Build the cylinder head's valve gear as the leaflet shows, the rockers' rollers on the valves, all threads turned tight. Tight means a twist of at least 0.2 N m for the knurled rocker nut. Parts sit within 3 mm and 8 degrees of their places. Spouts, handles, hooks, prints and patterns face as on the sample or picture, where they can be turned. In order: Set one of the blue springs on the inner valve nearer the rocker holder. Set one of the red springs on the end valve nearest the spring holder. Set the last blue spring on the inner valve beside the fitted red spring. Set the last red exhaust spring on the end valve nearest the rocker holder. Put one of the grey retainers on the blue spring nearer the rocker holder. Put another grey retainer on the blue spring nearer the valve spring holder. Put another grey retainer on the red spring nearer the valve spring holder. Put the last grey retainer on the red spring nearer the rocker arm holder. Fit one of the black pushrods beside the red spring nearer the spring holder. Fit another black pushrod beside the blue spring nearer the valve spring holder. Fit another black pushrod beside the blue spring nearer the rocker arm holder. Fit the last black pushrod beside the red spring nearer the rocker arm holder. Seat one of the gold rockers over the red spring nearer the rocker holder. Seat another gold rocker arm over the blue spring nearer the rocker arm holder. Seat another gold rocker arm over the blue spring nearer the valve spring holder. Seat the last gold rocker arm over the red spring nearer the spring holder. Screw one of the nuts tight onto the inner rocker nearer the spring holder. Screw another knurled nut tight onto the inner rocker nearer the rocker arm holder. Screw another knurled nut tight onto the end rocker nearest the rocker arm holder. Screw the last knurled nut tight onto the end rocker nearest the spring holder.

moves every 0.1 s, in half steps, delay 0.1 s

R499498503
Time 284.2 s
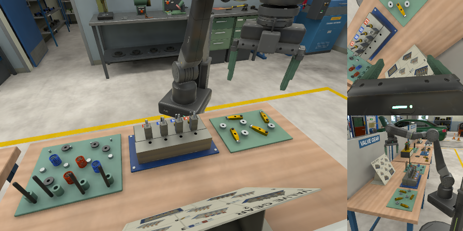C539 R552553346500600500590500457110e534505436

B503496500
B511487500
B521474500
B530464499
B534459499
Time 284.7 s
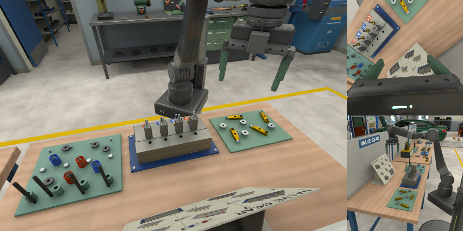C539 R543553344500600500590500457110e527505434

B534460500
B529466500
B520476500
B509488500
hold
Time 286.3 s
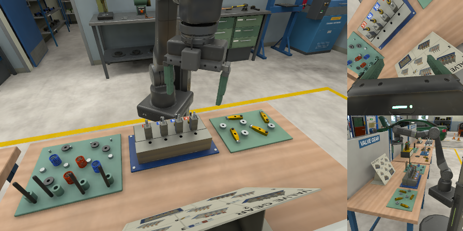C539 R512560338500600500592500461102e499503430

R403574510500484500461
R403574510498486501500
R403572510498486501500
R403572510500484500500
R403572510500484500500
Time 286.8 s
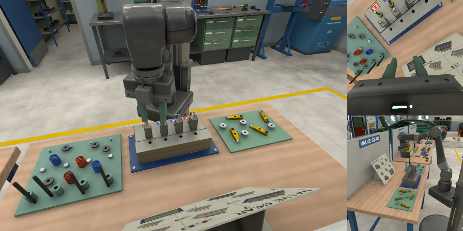C539 R486580340500600500597500475041e491502431

R405574509498484501500
R405574509499484503500
R403572510501484502500
R403572510500486500500
R405572509498486501500
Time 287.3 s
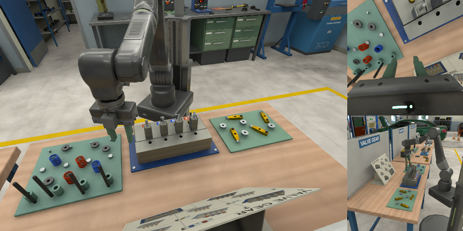C539 R460600342500600500599500490041e483505424

R408572510498484501500
R412570510501486502500
R420564509501488502500
R443554505498490501500
R465540505498494501500
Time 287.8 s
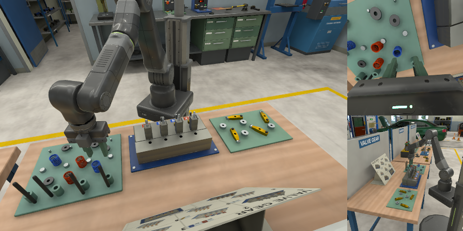C539 R436620345501600501600499503041e471511414

R485520505
hold
hold
R503500501
hold
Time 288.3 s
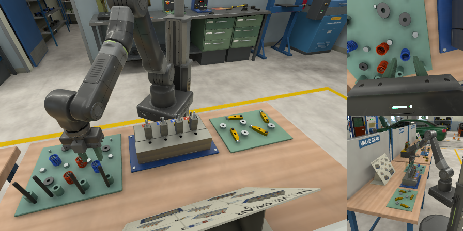C539 R431625345500600500600500505041e469514411

R501512502
R501532502
R501544502
R501538502
R501524502
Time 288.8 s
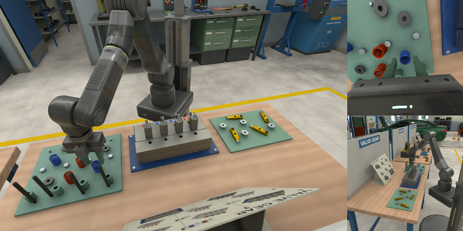C539 R431631345500600500600500505041e468516408

hold
hold
R501498502500500500485
hold
hold
hold
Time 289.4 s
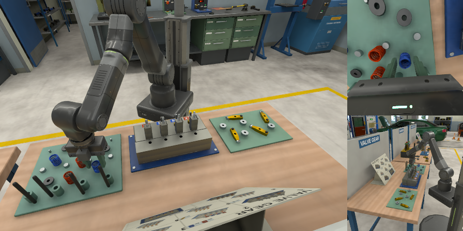C539 R431635345500600500600500505041e467517407

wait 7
R501496502
hold
hold
hold
R511472508
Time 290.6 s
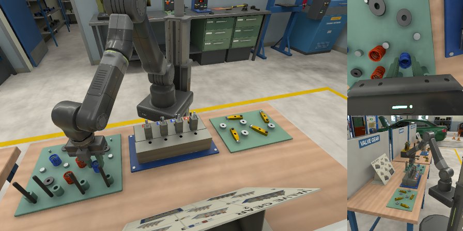C539 R431634345500600500600500505029e467517407

R523442516500498500500
R548420531500496500500
R571416542500494500500
R584412547500494500500
R585412549500494500500
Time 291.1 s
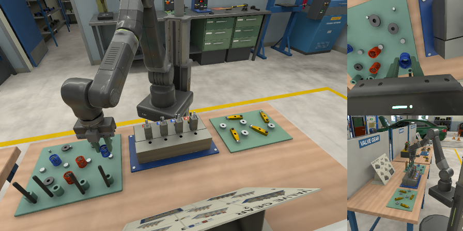C539 R443617352500600500600500509029e474508419

R585412549500494500500
R585414549502494499500
R585420549502494499500
R587430550499492498500
R597454556499492498500
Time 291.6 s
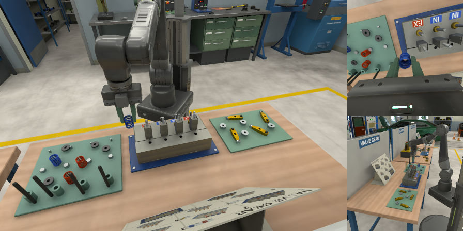C539 R464597363499600500599501514029e485498444

R607480563502492499500
R612496565502492499500
R611504563502492499500
R597518556501492497500
R579534545501494497500
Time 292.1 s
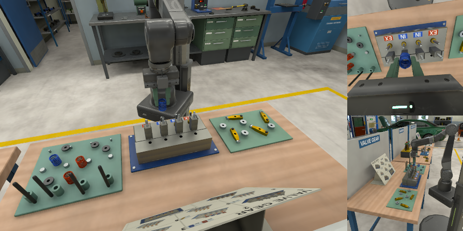C539 R494591380499600500598501522029e487496464

R551542529
R529544515500498500500
R511528506
R504510503
hold
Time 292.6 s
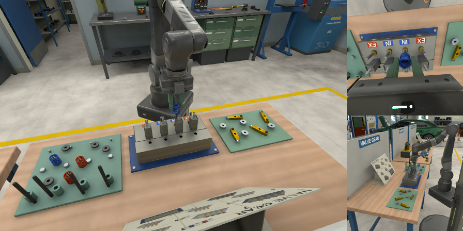C539 R504600386499600500597501524029e488496465

hold
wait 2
R499500498
R498500496
hold
hold
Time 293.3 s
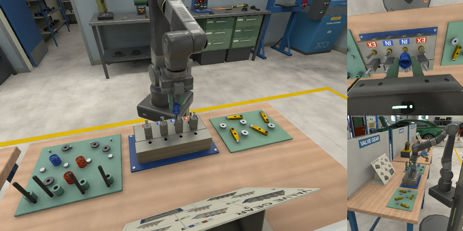C539 R504600386500600500597500524029e488496464

hold
R499524503
R499546503
R498554501
R498548501
R498538501
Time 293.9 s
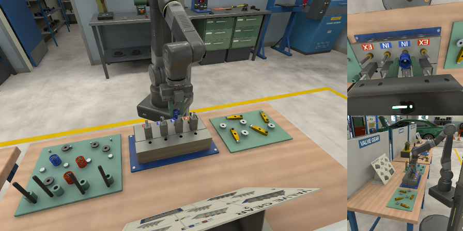C539 R504610386500600500597500524029e490496460

R500526500
R500520500
R498518501
R498510501
hold
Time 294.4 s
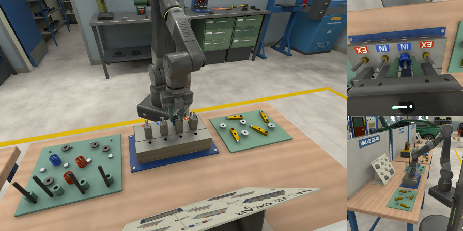C539 R504616386500600500597500524029e492497454

hold
R498500501500500500509
hold
hold
hold
R501494502
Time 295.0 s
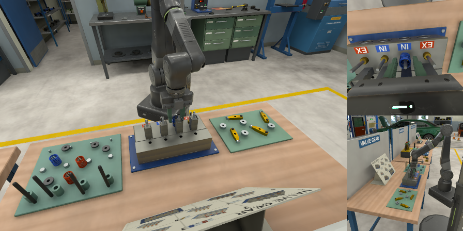C539 R504616386500600500597500524038e492497454

R497470499
R490440498499500498503
R472416491
R451408481
R426432470
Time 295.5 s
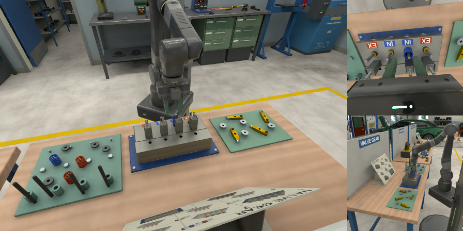C539 R500603384501600499597500524041e489496461

R408464464
R392488458501498502500
R384498455
R381506454
R381514454
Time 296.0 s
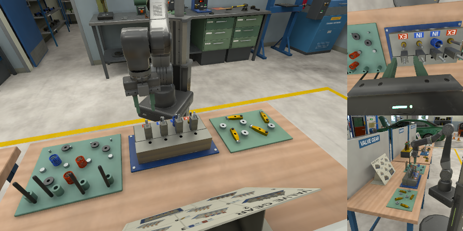C539 R474595374501600500597499525041e487496457

R384532455501498502500
R389550457
R394560457
R395562459
R395562459498498501500
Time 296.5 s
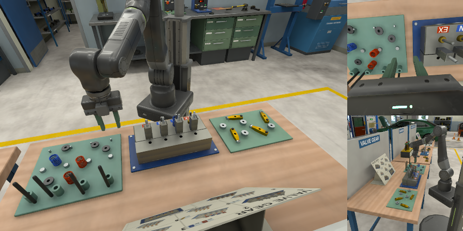C539 R444606362501600500597499526041e479501437

R395562461
R400560461
R409558466
R433550476
R460540486
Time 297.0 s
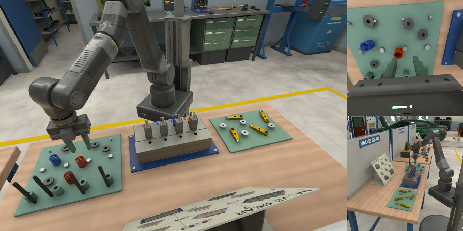C539 R418621352501600500596499527041e464511417

R484522494
R496508497
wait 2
R501500502
hold
R502498504
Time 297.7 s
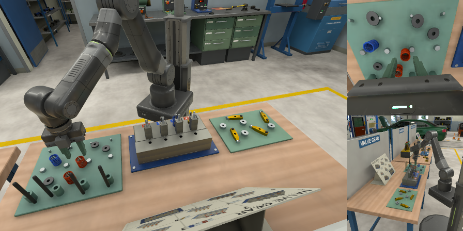C539 R415626350500600500596500527041e460515412

R504498503
hold
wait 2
R501522502
R501542502
R501544502
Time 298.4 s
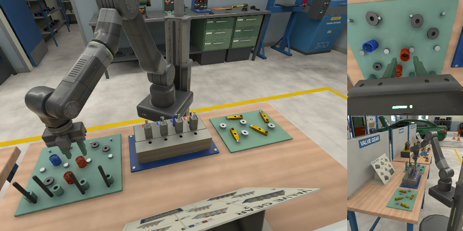C539 R415627350500600500596500527041e460515412

R501532502
R501516502
hold
hold
R501498502500498500485
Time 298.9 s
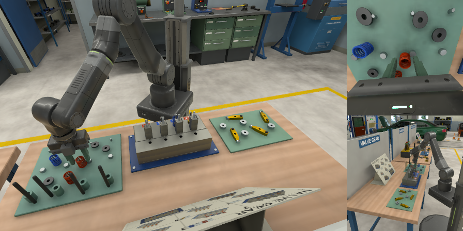C539 R415635350500600500596500527041e459518408

hold
R501500502500500500500
hold
hold
hold
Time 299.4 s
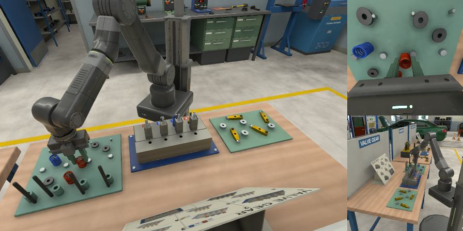C539 R415635350500600500596500527029e459518408

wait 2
R509472505
R520448510
R550434527
R577430537500502500500
R591430543
